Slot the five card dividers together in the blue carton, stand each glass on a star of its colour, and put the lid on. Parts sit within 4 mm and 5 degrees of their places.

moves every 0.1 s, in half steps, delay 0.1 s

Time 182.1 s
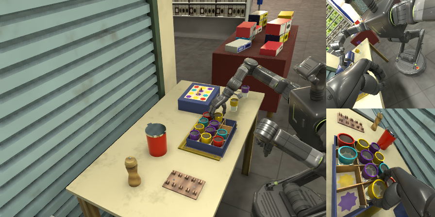C532 R576721575499600501404499473050t515513625i524577625m506578625r489543556l478542551e642673649 L607697460500600500453500412010t514465624i524441625m506441625r490460566l478461560e654680408

hold
hold
hold
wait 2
R502500501t500506499i500497499m500497499
Rt501500500i500499500m500499500
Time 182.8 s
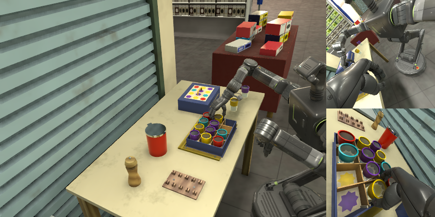C532 R576724575499600501404499473050t515513625i524577625m506578625r489543556l478542551e642674649 L607697460500600500453500412010t514465624i524440625m506441625r490460566l478461560e654680408

Rt500499500i500501500m500501500
Rt500499500i500502500m500502500
Rt500498500i500503500m500503500
Rt500497500i500503500m500503500
Rt500496500i500506500m500506500r500498504l500499503
R503496502t500498500r500499504
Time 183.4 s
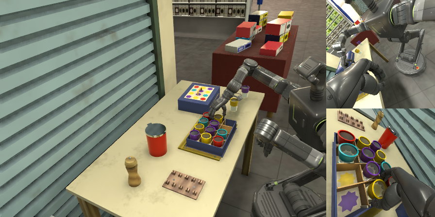C532 R576724575499600501404499473058t515509624i524581625m506582626r489543556l478542551e642674649 L607697459500600500453500412010t514465624i524440625m506441625r490460566l478461560e654680408

R507474507i499503500m500503500r500498507l501498506
R514450516i499501500m500501500r500500504l501499503
R534444540498496499500r500500503l500500503
R554458569498490499500t500499500i500501500m500501500r500500502l500500502
R569478590500486500500r500500502
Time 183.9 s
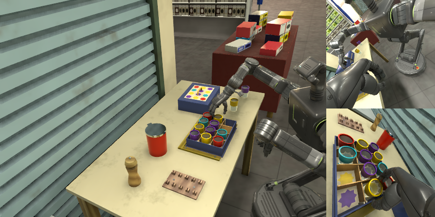C532 R580716580499600500404500471063t515508624i523586625m506586626r490541563l478540557e650674655 L607697459500600500453500412010t514465624i524440625m506441625r490460566l478461560e654680408

R573490598500486500500i500502500m500502500r500500502
R573498598500486500500i500501500m500501500l501500501
R573498598499484497500t500499500i500501500m500502500r500499501
R574498596499484497500i500501500m500501500
R574498596501486498500t500498500m500501500r500499501l500499501
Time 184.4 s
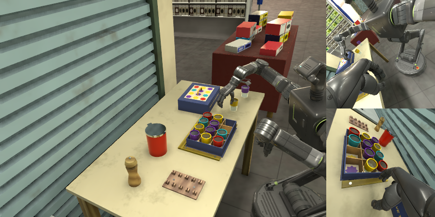C532 R597714604499600500409499460066t515507624i524587625m506588625r490541565l479540559e676686669 L607697460500600500453500412010t514465624i524440625m506441625r490460566l478461560e654680409

R573500595501486498500i500501500
R569502590501488498500i500501500m500501500
R554510569500490500500
R537518547500492500500
R518516523
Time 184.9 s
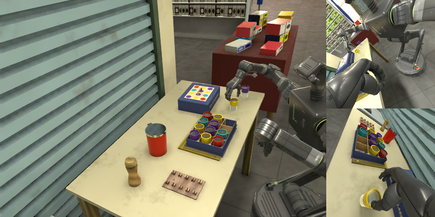C532 R612715623499600500413499451069t515505624i524588625m506589625r490540566l478539560e695696672 L607697460500600500453500412010t514465624i524441625m506441625r490460566l478461560e654680409

hold
hold
hold
hold
hold
